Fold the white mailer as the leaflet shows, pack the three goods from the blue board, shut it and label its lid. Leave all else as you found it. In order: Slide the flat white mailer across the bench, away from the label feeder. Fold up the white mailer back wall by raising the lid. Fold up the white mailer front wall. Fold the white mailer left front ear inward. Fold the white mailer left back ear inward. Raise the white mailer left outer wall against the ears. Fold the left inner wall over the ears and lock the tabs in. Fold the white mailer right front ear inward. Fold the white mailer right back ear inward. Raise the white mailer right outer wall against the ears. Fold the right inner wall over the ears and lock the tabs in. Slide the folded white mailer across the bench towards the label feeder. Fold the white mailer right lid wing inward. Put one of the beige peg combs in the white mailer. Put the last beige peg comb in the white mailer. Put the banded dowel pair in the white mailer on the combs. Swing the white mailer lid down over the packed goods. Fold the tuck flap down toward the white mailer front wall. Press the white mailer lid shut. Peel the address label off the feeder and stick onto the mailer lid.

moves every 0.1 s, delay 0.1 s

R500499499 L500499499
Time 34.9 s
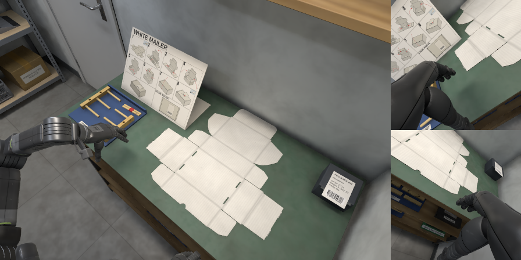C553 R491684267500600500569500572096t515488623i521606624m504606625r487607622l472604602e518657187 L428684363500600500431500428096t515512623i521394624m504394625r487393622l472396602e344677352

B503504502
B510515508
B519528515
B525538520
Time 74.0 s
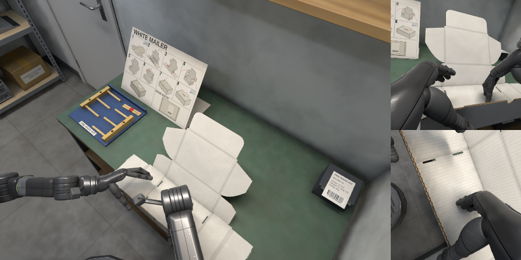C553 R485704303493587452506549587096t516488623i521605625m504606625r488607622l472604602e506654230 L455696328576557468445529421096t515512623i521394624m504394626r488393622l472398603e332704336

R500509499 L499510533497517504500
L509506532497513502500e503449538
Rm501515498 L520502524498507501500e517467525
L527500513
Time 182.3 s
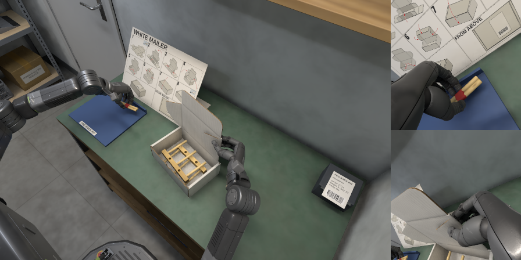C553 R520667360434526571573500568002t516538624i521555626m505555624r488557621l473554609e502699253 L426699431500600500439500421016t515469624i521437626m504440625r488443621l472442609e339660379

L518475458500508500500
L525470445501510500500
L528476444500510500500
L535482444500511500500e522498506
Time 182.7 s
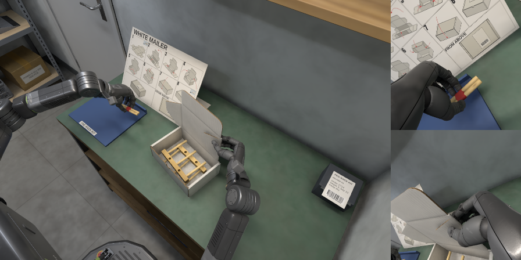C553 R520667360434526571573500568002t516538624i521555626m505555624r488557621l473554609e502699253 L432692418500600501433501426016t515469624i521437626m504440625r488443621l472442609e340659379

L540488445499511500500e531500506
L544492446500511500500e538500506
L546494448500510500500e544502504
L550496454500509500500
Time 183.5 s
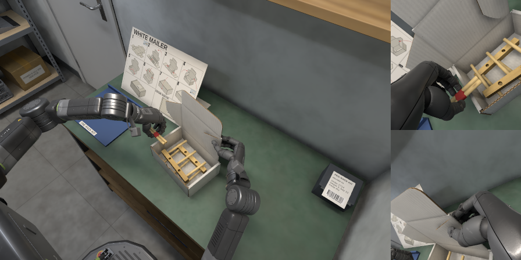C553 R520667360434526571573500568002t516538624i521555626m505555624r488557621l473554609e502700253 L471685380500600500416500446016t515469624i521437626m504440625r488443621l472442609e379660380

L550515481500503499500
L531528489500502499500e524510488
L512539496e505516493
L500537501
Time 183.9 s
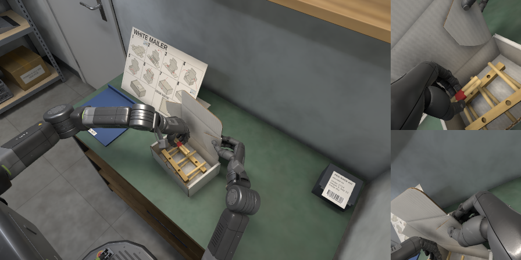C553 R520667360434526570573500568002t516538624i521555626m505555624r488557621l473554609e502699253 L488691373500600500413500450016t515469624i521437626m504440625r488443621l472442609e391662376

L498527501
L499512500
hold
hold
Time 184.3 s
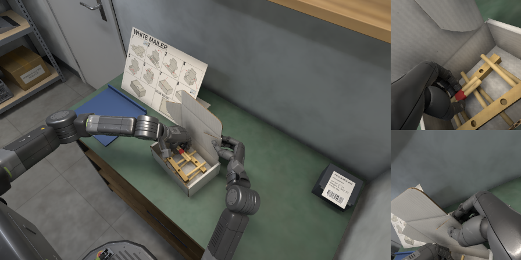C553 R520667360434526571573500568002t516538624i521555626m505555624r488557621l473554609e502699253 L488703374500600500413500450016t515469624i521437626m504440625r488443621l472442609e390667374

Li500507498m500504499
hold
hold
L499499500
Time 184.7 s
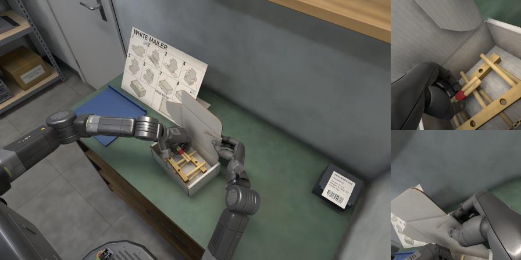C553 R520667360434526571573500568002t516538624i521555626m505555624r488557621l473554609e502699253 L488703373500600500413500450016t515469624i521437625m504440626r488443621l472442609e390667374

L498499501
hold
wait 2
R500501499t500512496i499492497m500496498r500499500 Lt500492498i499505498m500503499
Rt501523490i499486494m500494497r500498499l500499500 Lt500497499i500502499m500501499
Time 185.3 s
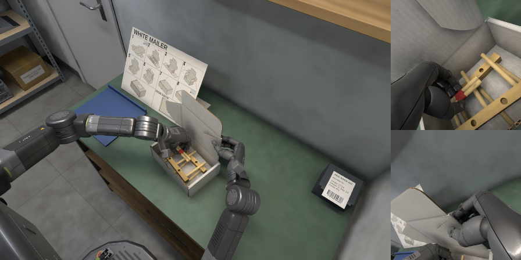C553 R520667360434526571573500568002t516538624i521555626m505555624r488557621l473554609e502699253 L488703374500600500413500450016t515469624i521437625m504440626r488443621l472442609e389667375

R500502499t503532484i498481491m500491496r500496499 L499498499t500501500i500499500m500499500r500499500
L499495499t500501500i500498500m500498500r500498500l500498500
R500502499i497481491m500490495l500499499 L499479499t500501500i500498500m500498500r500497500l500497500
Ri495481491r501497499 L497462499t500502500i500497500m500497500r500497500l500496500
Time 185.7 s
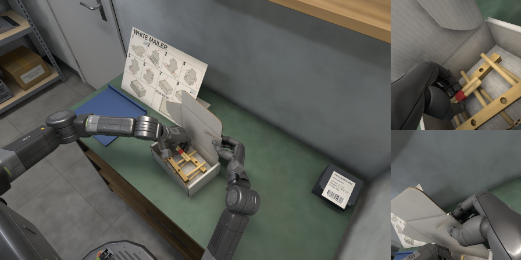C553 R520667360434526571573500568000t517539624i525554626m504554624r488555621l473553609e502700252 L488702374500600500413500450019t515471624i521435625m504438626r488442621l472441609e390666375

Rt501531484l500499500 L490452501499498498500t500505500i500495500m500493500r500493500l500493500
L479453505497495495500t500507500i500493500m500490500r500490500l500490500
L462463514494490491500i500495500r500489501l500490500e460494514
L446474521491485487500t500503500l500491500e440504514
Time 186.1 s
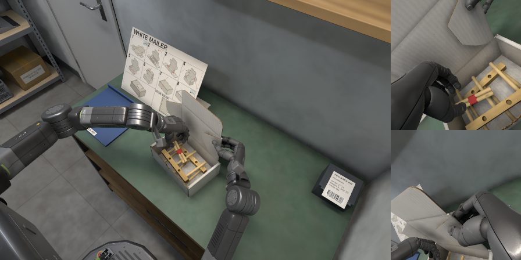C553 R520667360434526571573500568000t517540623i521555626m504554624r488555621l473552609e502700253 L485686374503600499415502447029t515476624i521431625m504432626r488435621l472434609e387661377

R499502500 L441483526489482484500e429510510
L446486529488481483500e431511503
Rm501489494r500497499l500499500 L463488533488481482500e446510498
L480491538487480482500
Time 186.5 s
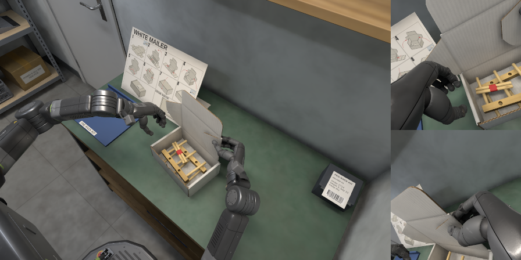C553 R520667360434526571573500568000t516540623i521555626m504554624r488555621l473552609e502700252 L464678384525596489430510429036t515479624i521428625m504428626r488428622l472426609e362663381

L494495542487479481500
Rt501530485l501499500 L501496544487479481500
L505497543487479481500
L507497543487479481500
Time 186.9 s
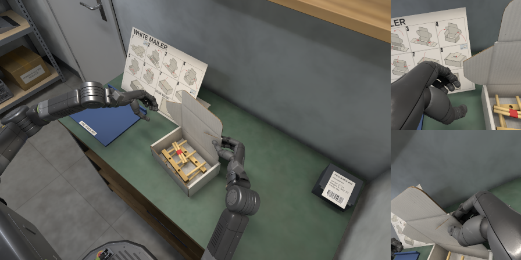C553 R520667360434526571573500568000t516539623i521554626m503554624r488554621l473552609e502700253 L461675402556581483459509409036t515479624i521428625m504428626r488428622l472426609e351670379

L512498540488480482500
L519498535490482484500
L529497520494488490500
L534498504498493495500e534502499
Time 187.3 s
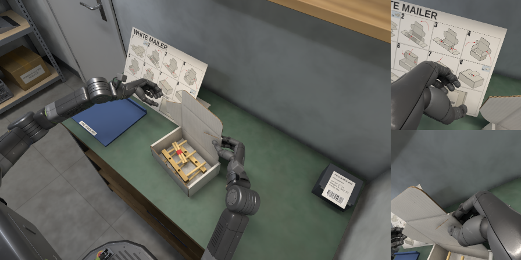C553 R520667360434526571573500568000t516539623i521554626m503554624r488554621l473552609e502700253 L466673416575565488483502401036t515479624i521428625m504428626r488428622l472425609e355674377

Rt500530485m501488493l500498499 L522499486500492499500
L505499476501489500500
L493499470501488500500
L492498470501491500500
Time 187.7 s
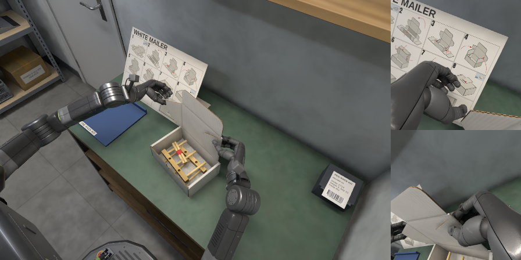C553 R521667361434526571573500568000t516539623i521554625m502554623r488554621l473551609e502699253 L475673414579562497496500400035t515478624i521428625m504428626r488428622l472425609e364676376

Rt500530485m504487492r500497499l501500500 L497499469500495500500
L503499469500498500500t502503500
L508499470
Rm497490494 L512499471t503504500e515502498
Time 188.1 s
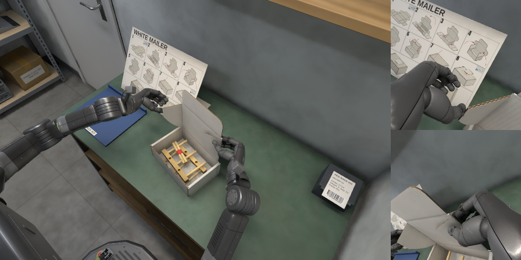C553 R521667360434526571573500568000t516539624i521554625m508554623r487554621l473551609e502700252 L473673402579561504505501400034t514476624i521428625m504428626r488428622l472425609e366681374

L517497476500506501500t503503501
L520495482500511501500t503503501
Rm500488493r501496499 L515496489500509500500
hold
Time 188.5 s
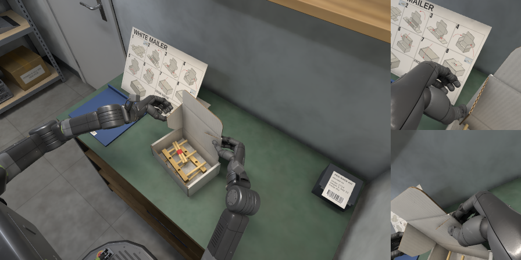C553 R521667360434526571573500568000t516539624i521554625m504554623r487554621l473551609e502700253 L478672395579562499498501400035t515478624i521428625m504428626r488428622l472425609e370680374

L501498498500501500500
hold
Rt499529486
R496502497502499497500 L498501498500501500500
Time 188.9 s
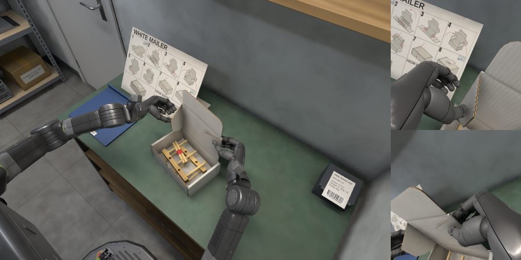C553 R521667360434526571573500568000t516539624i521554625m506554623r488554621l473551609e502700253 L480672393579562496495501400036t515478625i521428625m504428626r488428622l472425609e371680374

R490502492506498491500 L496504495501503499500
R486503488510497486500 L493506493501505499500
R484505487512496484500 L492507492502505499500t502501500
R484507487512495484500 L492508492502505499500
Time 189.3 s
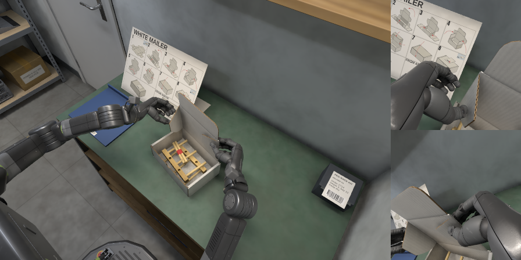C553 R518667358435527571571487569000t516539624i521554625m506554623r488553621l473551609e500702250 L479673392579561494491501400037t515480625i521428625m504428626r488428622l472425609e368681374

R485508488512495484500r500496498 L492510492502505499500t502500500
R485510488512496483500 L492511492501504499500t502499500
R485511488511496483500 L492511493501504499500
R486512489510496483500 L493511493502504499500t501499500
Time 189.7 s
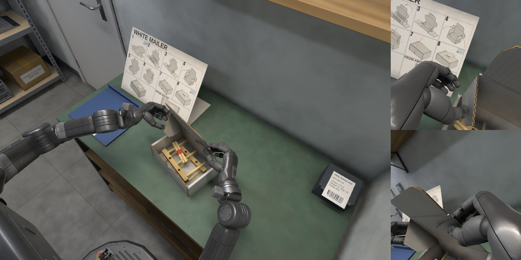C553 R512669353437529572561460569000t516539624i521554625m506553623r488552621l473551609e495707245 L475677389579560490485504401037t516479625i521428625m504428626r488428622l472425609e362683373

R487513490511496482500 L493512493502504499500
R488514490511496482500 L494513493502504499500
R488515491510497482500 L495513495501504499500
R489516491510497482500 L496514495501504499500e486501498
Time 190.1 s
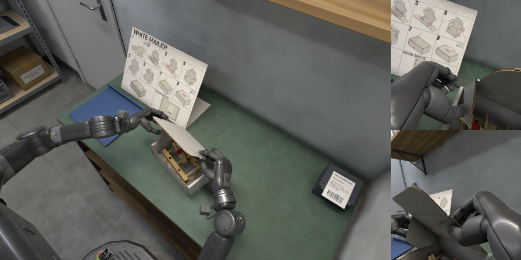C553 R507673349441532574545437563000t516539624i521554625m506553623r487552621l473551609e490712241 L473682386579560487479507402035t515477624i521428625m504428626r488428622l472425609e356686371

R489517492510497482500 L496515495501504499500e486501497
R492514494508497486500 L497512496502504499500t501502500e489502497
R496508497504498492500 L498506498501502500500
hold
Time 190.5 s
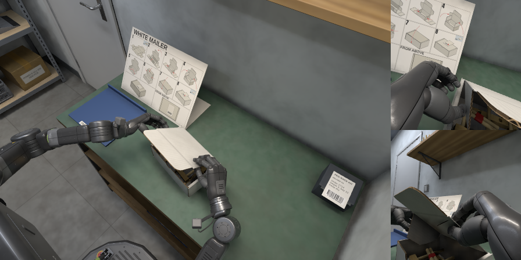C553 R503679346446535577526420554000t516538624i521554625m506553622r488552620l473551609e483715241 L471688384579559484473509404034t515477624i521428625m504428626r488428622l472425609e351687370

hold
hold
L491488510501501501500t502506500i500497500m500497499r500497500l501497500
R500501500499500501500 L482475519503502502500t502511500i500493500m500493499r500492500l501493500
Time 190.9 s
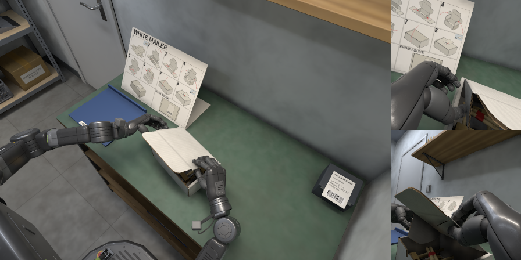C553 R503679346446535576525420554000t516538624i521554625m506553622r488552620l473551609e483715241 L471688384579559484473509404035t515478624i521428625m504428626r488428622l472425609e350686370

R500501501497500503500 L482459516509507507500t502512500
R500501501495500505500 L490452502515512514500t500507500m500496500l500496500
R500501500494500506500t499531485i499483492m499488493 L498447491520516518500t499500500
R501501500493500506500 L502448484522517519500t499497500
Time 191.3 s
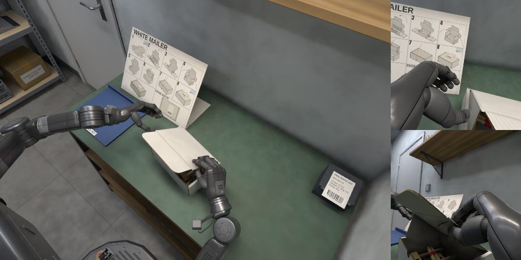C553 R503679346444535575528422556000t516538624i521553625m506553622r487552620l473551609e484715240 L465675389572568484464517408053t516489624i521421625m504421625r488421622l473419609e347675376

R501501500493500506500 L510456475522517519500t499497500
R501502500494501506500 L518465467521516519500e542461512
R501503500495501506500i500486494m504486492l500499500 L526477458520516518500e551465507
R501503500495500506500 L531484454519515516500e555469501
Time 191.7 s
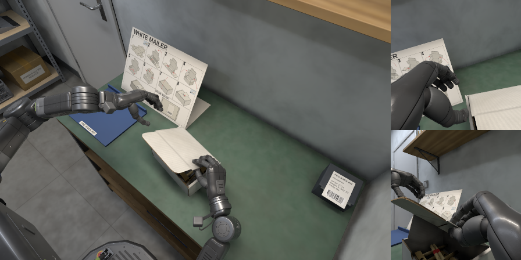C553 R503678346442536573533429562001t513537624i520552624m501554623r487553621l473551609e486714239 L467659380548587494438529427050t515486624i521421625m504421625r488420622l473419609e359658382

R500503500495499505500 L533489451518514515500
R500502500495500505500t502533484i498488495m500488493l498498499 L533491451517513514500
L533499453512509510500
Ri498490495 L532506458506504505500
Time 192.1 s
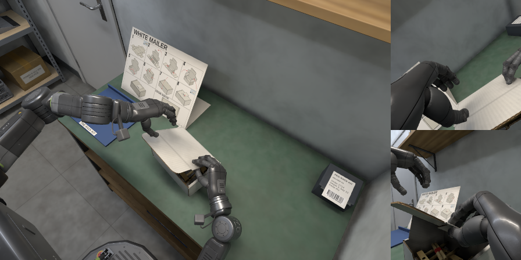C553 R503678346440536571537434565001t514536625i522550625m506553622r487555621l473552609e487713238 L479654362528595510419529448050t515486624i521421625m504421625r488420622l473419609e382647381

R500504500498499503500 L521507474502501502500
hold
hold
Rt504534484i499491496r501494497
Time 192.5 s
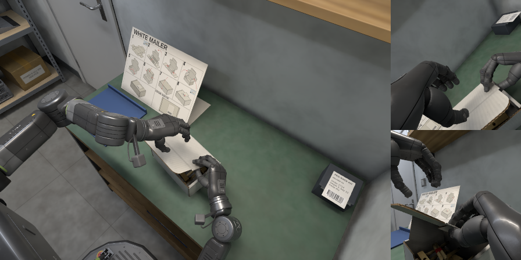C553 R503678346439536571538434565001t513536625i521550624m504554623r487555621l473553609e487713238 L488656351524596514416528453050t515486624i521421625m504421625r488420622l473419609e395644376

hold
R500504500498500502500 L500499500
hold
Rt505534483r501495498 L501499500
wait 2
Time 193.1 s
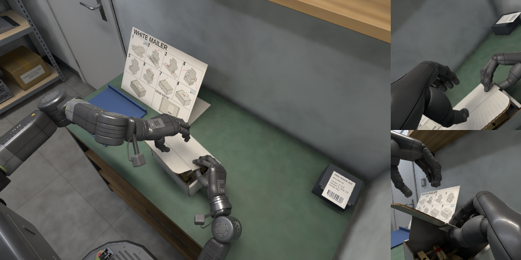C553 R503678346440536571538434565001t513536625i520550624m504554623r487555621l472553609e487713238 L488656351524596514416528453050t515486624i521421625m504421625r488420622l473419609e395645376

hold
L494511495500500499500e495505502
R499504500498500501500 L489522490501499497500e492513503
L485529488505499491500e485522505
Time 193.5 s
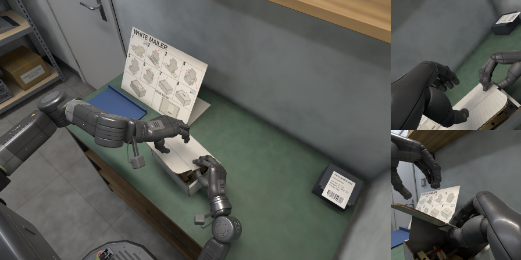C553 R503678346440536571538434565001t513536625i520550624m504554623r487555621l472553609e487713238 L487659350525596514416528453050t515486624i521421625m504421625r488420622l473419609e395645376

L485527488508499485500
Rt506535483i500492496 L487524491510500482500
Rt507536483i500494497 L492524495510500483500
Rt507536483i500496498l498495499 L500526502509500485500t500504501
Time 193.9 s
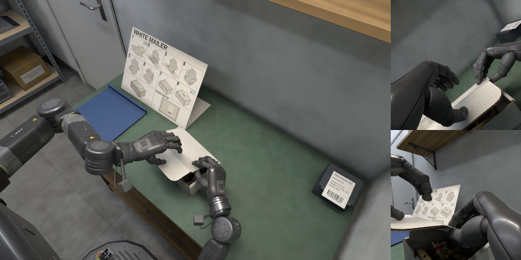C553 R503679345440537571537434566002t512534625i520549623m504553622r487555621l473554610e487713237 L482668346543587525425550457047t515483624i521421625m504421625r488420622l473419609e388655378

L506528507507500488500t500505501
Rt508537483 L514525514501500498500
Rl498496499 L521522519495500509500e506496499
L525517522492500515500t499502500e514484500
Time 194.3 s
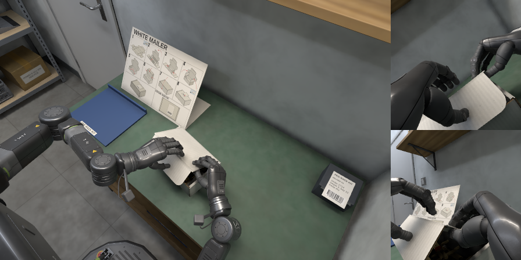C553 R503679345440537571537434565002t512535625i520549624m504553622r487555621l472554610e487713237 L485677349551581529430558460050t516486625i521421625m504421625r488420622l473419609e384665377

R500501501 L524513521491500516500
Rt508536482 L515507514494500510500
Ri500494498 Lt499497500
hold
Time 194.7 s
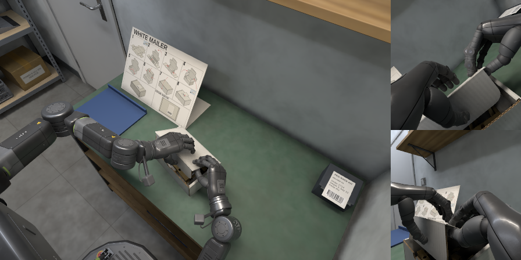C553 R503679346440537571537434565002t513535625i520550624m504554623r487555621l473553610e488713238 L492682355535591520421540455055t515491624i521421625m504421625r488420622l473419609e389659377

Lt499494500
hold
R499504499499499500500 L500501500t499493500
R497507498500498497500 L499503499t499492500
R496510497501498493500t509535483i500493497l497497499 L497506498
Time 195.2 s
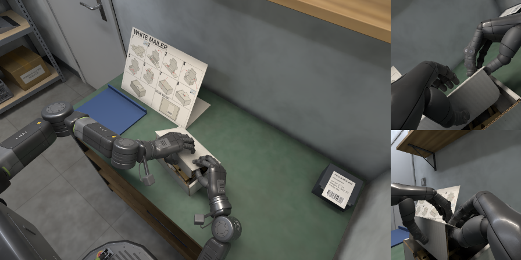C553 R503679346440537571537433565002t513536624i520550624m504554623r487555621l473553610e487713238 L492682355535591520421541455053t515489624i521421625m504421625r488420622l473419609e389659377

R495512497501498491500 L497506498t500492500
R495512497501497491500 L497505498
R496513496501497491500 L497505498t500493499
R496511497500498493500 L497503499t500493499
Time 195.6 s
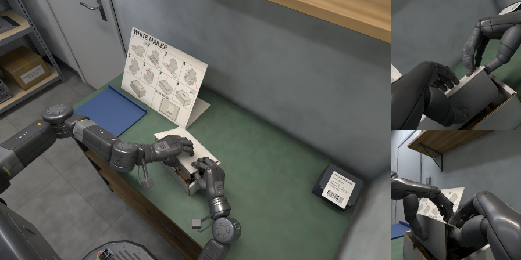C553 R502681345443541572526426563002t514536624i521551625m504555622r487555621l472552610e486714238 L491685354535591520421541455051t515487625i521421625m504421625r488420622l473419609e389661377

Lt500492499
R499506499
Ri499491496l500498499 L500498500
Li499500500
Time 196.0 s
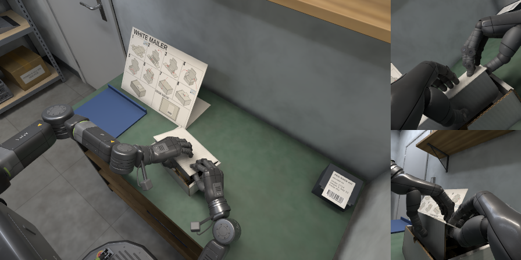C553 R501683344445543572520423561002t514536624i521552625m504555622r487555621l471552609e486714237 L490686354535591520421541455050t515486624i521421625m504421625r488420622l473419609e388662377

Rt506526489i499493497m501489495r501496498 Lt499496499i499497500m500497500r500497500l500497500
R499504500t502509497i500498499m500496498r500499499l500499500 L497498500500499501500t499503500i499491500m500491500r500491500l500491500
R500503500t500499500i500501500m500501500r500501500l500501500 L494499499499497502500t499509500i500486500m500488500r500488500l500491499
R500501500t500499500i500502500l500502500 L491499498499497502500t499510500i500490500
R501499501t500499500i500502500m500502500r500502500 L491500498498497502500t499508500i501496500l500497499
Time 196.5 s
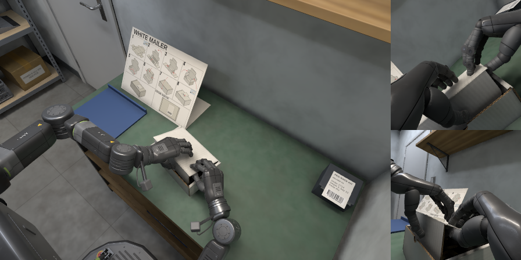C553 R501684344445543571520424562004t514535625i521552625m504555623r487556621l472553609e486714237 L489686353534592520421539453063t516491624i520412625m504413625r488412622l472410609e388662377

R500497501t500499499i500502500m500503500r500502500l500502500 L490501498498497503500l499495498
R501496499t501496499i500508500m500507501r500505500l500504500 L491500497498497503500
R508493490t501492499i500516500m500513502r500510500l500512500 L493500497i500501500
R516489481500500499500t502489499i500517500m500515502r500511500l499515500 L495500498500499501500
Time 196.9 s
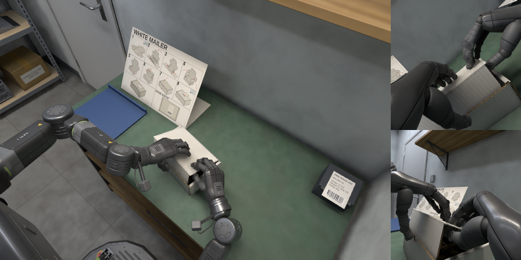C553 R502684344445544571521425563013t514529625i521556625m504559623r487559621l472555609e487714237 L486687353530594519422535449077t515499624i521407625m504408625r488408622l473409609e388662377

R519487475500501498500t502491499i500511501m500510502r500510500l500515500 L497501499t500499500
R518486474500503498500t501496500m500503501l501510500 L498503499i499503500m500501501
R512483477499508496500t500501500 L498506498
R506479480498512493500 L497508498
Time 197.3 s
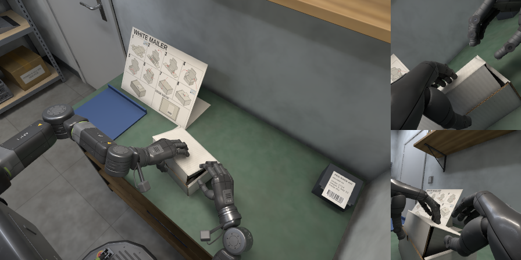C553 R509679336447545572520425563039t516519624i521572625m504573625r487571621l472572609e491712232 L485687352529594520422535448077t515498624i521407625m504407625r488408622l473410609e388662377

R502478482497514491500 L496508498i500503500
R502479482497515491500 L496509498
R501483483498515492500 L497509498i500503501e498502500
R501486484498514492500 L497509499m499502500
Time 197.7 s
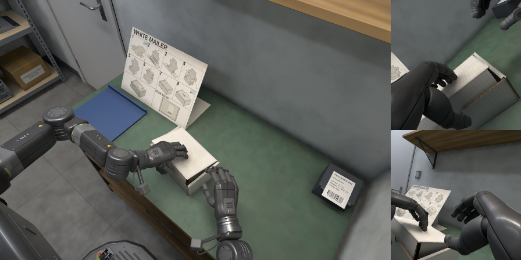C553 R512671327468553578524425561036t515521624i521572626m504572625r487572621l473574609e493709219 L484691351529594520422535448076t515498624i521408625m504407626r488408622l473410609e387664376

R501488485498513492500 L497508499
R501490485498513492500 L497508499m500503499
R501491487498512493500 L498507500
R500492488498511494500 L498506500
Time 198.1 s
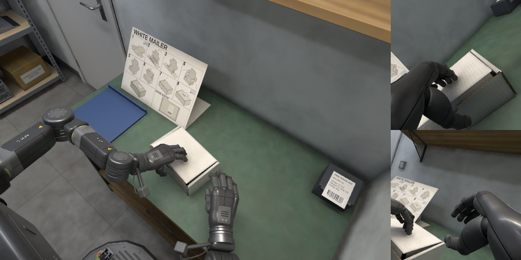C553 R514667322487557581527423558036t515521624i521572626m504572625r487572621l473574609e492709215 L484694351529594520422535448075t515498624i521409626m504407626r488408622l473410609e387665376

R500492490498509495500 L499506500
R500493491499509495500 L499507500i501501500
R501495494499506496500 L499507500m500503501
hold
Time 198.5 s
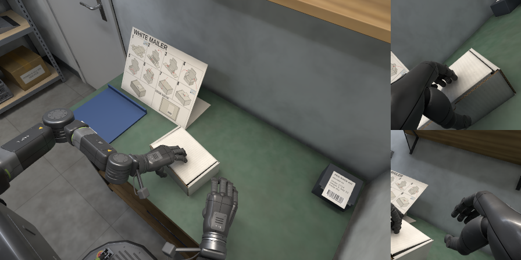C553 R515664317503559580529423556036t515521624i521572626m504572625r487572621l473574609e489710214 L484695351530593520422536448075t515498624i521409626m504407624r488408622l473410609e386666376

R500500501 Lm500504502
Li500502500
Lm500505502
Lm501505501
Lm501506501
R500500503
hold
